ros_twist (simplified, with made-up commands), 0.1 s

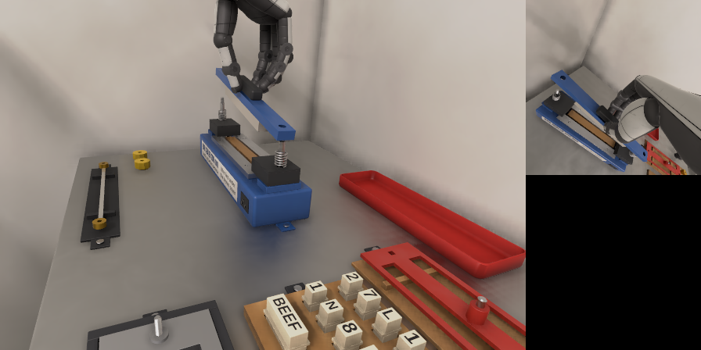R 676 44 196, -1 0 -100, 97 -24 -1, 16, tips 21 46 176, 29 84 178, 6 82 178, -18 80 173, -39 82 155. Base. Camera 270 -430 266, 64 67 -38, 73 -68 5

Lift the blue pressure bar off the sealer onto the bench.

twist: {linear: {x: 0.000, y: 0.000, z: 0.000}, angular: {x: 0.00, y: 0.00, z: 0.00}}
gripper: {position: 0.002}
thumb: {thumb_x: 0.000, thumb_y: 0.000, thumb_z: 0.000}
index: {index_x: 0.000, index_y: 0.000, index_z: 0.000}
middle: {middle_x: 0.000, middle_y: 0.000, middle_z: 0.000}
ring: {ring_x: 0.000, ring_y: 0.000, ring_z: 0.000}
little: {little_x: 0.000, little_y: 0.000, little_z: 0.000}
cmd_vel: {linear: {x: 0.000, y: 0.000}, angular: {z: 0.00}}
